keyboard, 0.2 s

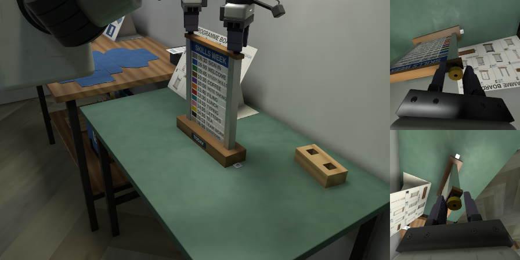R 113 249 891, 0 100 0, -38 0 -92, 37. L -11 249 1092, 0 100 0, -12 0 99, 37. Camera 1337, 0 50 87, 100 -1 0

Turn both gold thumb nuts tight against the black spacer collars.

R> q25 L> q25
